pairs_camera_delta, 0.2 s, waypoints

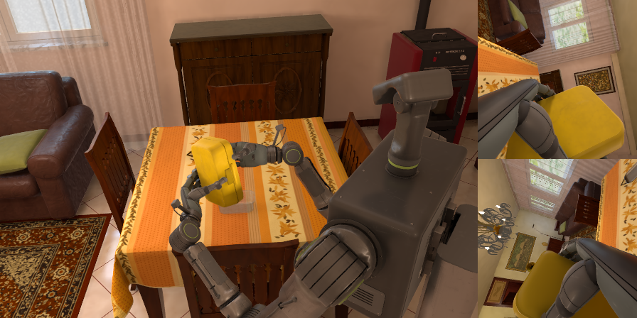R -60 -17 1371, -81 17 -56, -58 -15 80, 114, tips 20 -23 142, 25 128 146, 5 129 147, -15 129 144, -33 124 121. L -96 53 1358, 64 -67 37, 61 16 -78, 114, tips 19 25 140, 25 -128 146, 5 -128 148, -15 -130 141, -34 -135 114. Camera 1214, -5 -83 -55

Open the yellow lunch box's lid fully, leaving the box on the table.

R: position x=-1 y=+0 z=+0 rotation rx=-0.2 ry=-0.4 rz=+0.1 thumb thumb_x=-9 thumb_y=+25 thumb_z=+4 index index_x=+0 index_y=-18 index_z=+5 middle middle_x=+1 middle_y=-10 middle_z=+1 ring ring_x=+1 ring_y=-13 ring_z=+3 little little_x=+0 little_y=-3 little_z=+2 | L: position x=+2 y=-2 z=+0 rotation rx=+0.2 ry=+0.5 rz=+0.2 thumb thumb_x=-1 thumb_y=-7 thumb_z=+2 index index_x=-1 index_y=+14 index_z=+4 middle middle_x=+0 middle_y=+9 middle_z=+2 ring ring_x=+0 ring_y=+0 ring_z=+0 little little_x=+1 little_y=+0 little_z=+0
